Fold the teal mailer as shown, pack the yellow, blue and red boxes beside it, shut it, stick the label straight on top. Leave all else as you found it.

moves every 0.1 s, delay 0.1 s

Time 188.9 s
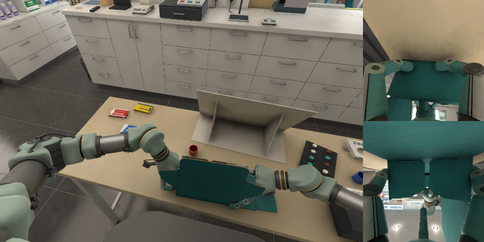C546 R543652324413543526455455423142t500422647i581548639m442534649e626597254 L499663326537592484471528592050t500533634i527485633m469482636e412599315

Rt501508502i482491509m507496501 L504504496503502518500i495502500
Rt501508502i484491508 L504504497503502517500t500500501i494502500
Rt501507502m503498500 L503504497503502516500t500501501i494501499
Rt501506502i487492507m499500500 L502504498502502514500i493501499
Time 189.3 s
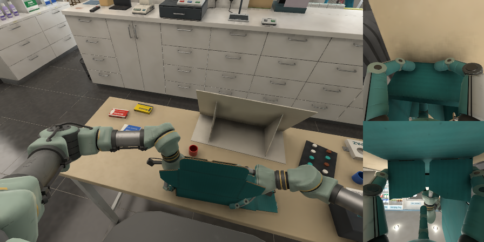C546 R543652324413543525455455423137t500423647i579548639m448530651e626597254 L499664326515598487467517593048t500533634i525489633m469482636e422596322

Rt501505501i489493506m496502499 L501503499501501509500
Rt501504501i490494506m495503499 L500502499
Rt501503501i492494505m494504499 L499502499i493500499
Rt501502501i493495505m494504499 L498502499
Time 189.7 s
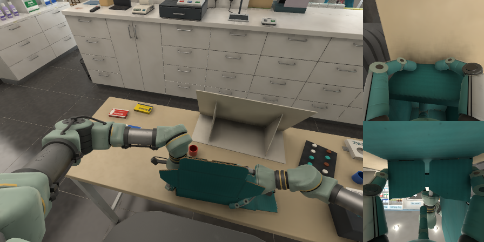C546 R543652324413543526455455423141t500422647i580548639m444532650e626597254 L498665326505599489466512593048t500534634i524490633m469482636e427594324

Ri494496504m495503499 Li493500499
Rt501504501i492496505m499501499 L498501500i493500499
Rt501507502i486493507m505497501 L498501500i493500499
Rt501509502i484491508m508495501 L498501500i493500499
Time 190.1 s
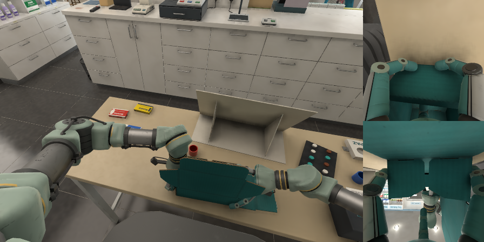C546 R543652324413543526455455423142t500421647i581548639m440535649e626597254 L498665326505599489466512593046t500534634i522491633m469483636e426594324

Rt501508502i487492507m506496501 L498501499i492500499
Rt501507502i488493506m502499500 L498501499
Rt501505502i490493506m498501500 L498501499i492500499
Rt501504501i492494505m495503499 L498501499i492500499
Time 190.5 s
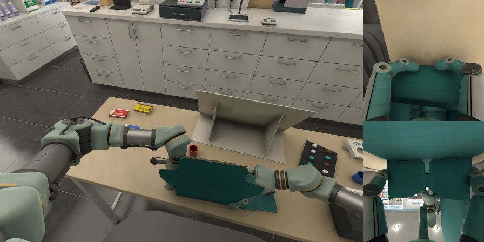C546 R543652324413543526455455423139t500422647i579548640m446531650e626597254 L498665326505599489466512593044t500534634i520493634m469483636e426594324

Rt501503501i493495504m494503499 L498501499i492500499
Rt501503501i494495504m495503499 L498501500i492500499
Rt501503501 L498501500i492500499
Rt501505502i492495505m500500501 L498501500i492501499
